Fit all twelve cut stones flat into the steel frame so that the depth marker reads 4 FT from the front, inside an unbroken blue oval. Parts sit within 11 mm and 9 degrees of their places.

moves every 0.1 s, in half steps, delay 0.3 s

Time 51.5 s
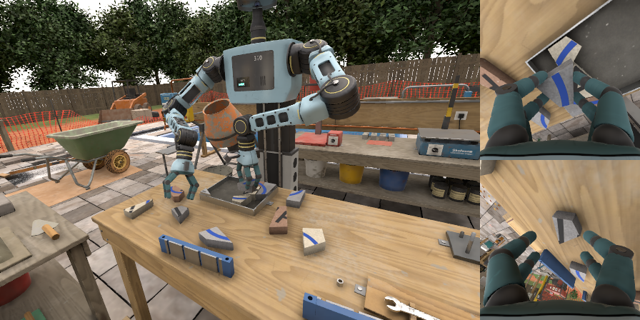C520 R438594427485587454583537542068t519458631i519542631m481542631r481459631e419526521 L503590438500600500468500595032t519523629i519474630m481477630r481527630e568515404

L483504612500584500500
L484508604502578501500
L488514590502570501500
L491520568502552501500
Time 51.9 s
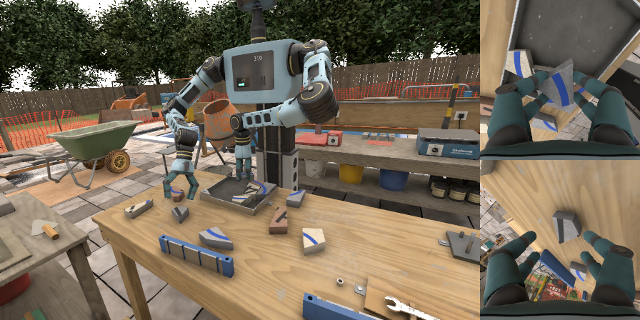C520 R438594427485587454583537542068t519458631i519542631m481542631r481459631e419526521 L499590458500600499518501598032t519523629i519474630m481477630r481527630e553517407

L496524546500536500500
L498518525
Lt500476490m500541476
hold
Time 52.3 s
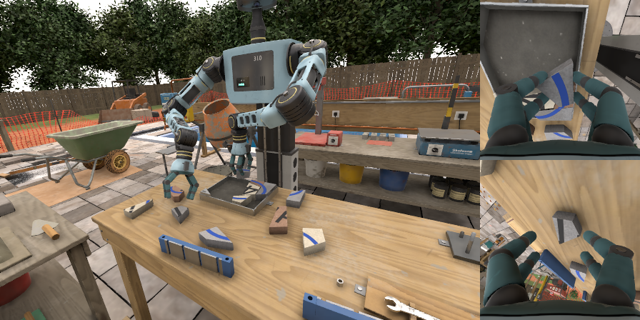C520 R438594427485587454583536541068t519458631i519542631m481542631r481459631e419526521 L497593474500600500558501582032t519523629i519474630m481477630r481527630e540519414

L502500501502500501500
hold
hold
hold
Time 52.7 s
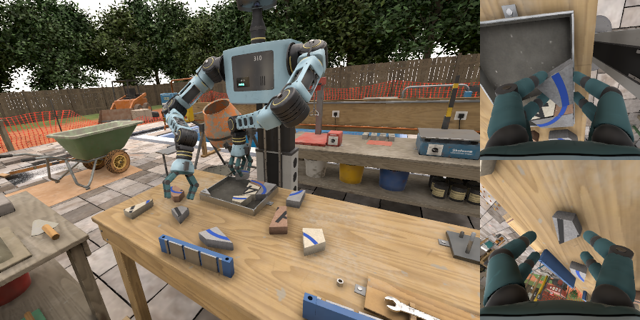C520 R438594427485587454583536541068t519458631i519542631m481542631r481459631e419526521 L496595477500600499564501577032t519523629i519474630m481477630r481527630e538520416

hold
L504498500
R504498500 L505500498
hold
hold
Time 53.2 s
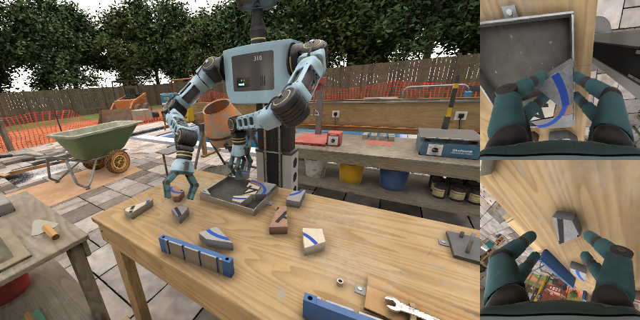C520 R438594427485587454583536541068t519458631i519542631m481542631r481459631e419526521 L496595477500600500564500577032t519523629i519474630m481477630r481527630e538520416

hold
L503504503
L503510503498502499500
L503516503
L502518501
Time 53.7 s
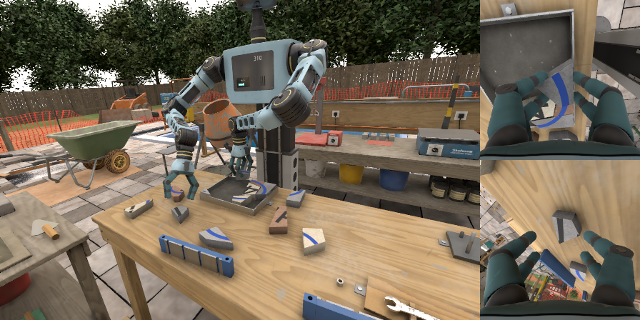C520 R438594427485587454583536541068t519458631i519542631m481542631r481459631e419526521 L496595477499600500564500577032t519523629i519474630m481477630r481527630e539520416

L502520501
L502522501
L504522502
L505520504
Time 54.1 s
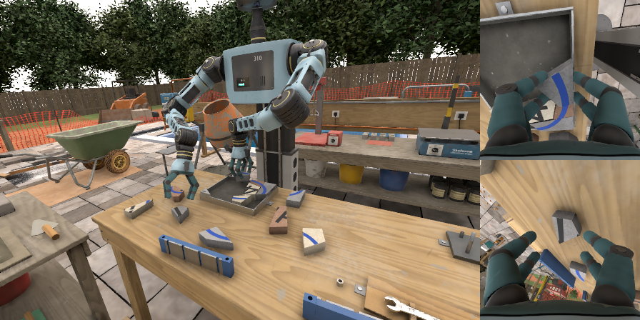C520 R438594427485587454583536541068t519458631i519542631m481542631r481459631e419526521 L496598477500600500565500576032t519523629i519474630m481477630r481527630e538521417

L507514505
L507510505
L506506502
L504506502t500482494i500533485m500533484r500464483
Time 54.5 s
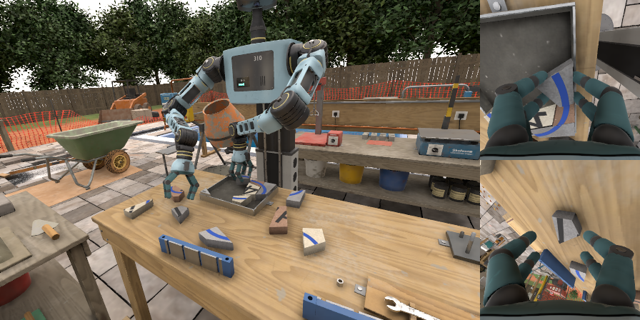C520 R438594427485587454583536541068t519458631i519542631m481542631r481459631e419526521 L496602477500600500565500576032t519523629i519474630m481477630r481527630e538523418

Lt500494499i500512497m500512497r500487497
Lt500501500i500499500m500499500r500501500
Lt500503500i500497500m500497500r500503500
Lt500503500i500496500m500496500r500503500
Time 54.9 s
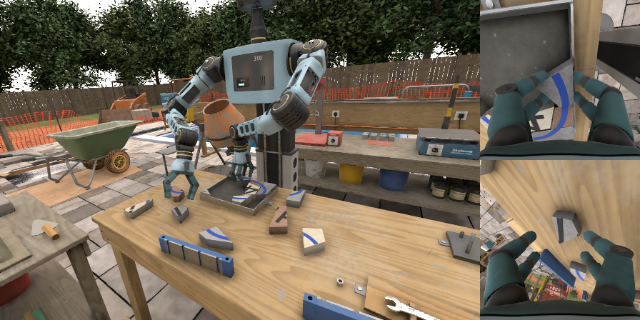C520 R438594427485587454583536541068t519458631i519542631m481542631r481459631e419526521 L497604478500600499565500576033t519523629i519474630m481476630r481527630e538524419

Lr500502500
hold
Lt500501500r500500499
Lt500502500m500498500r500499500
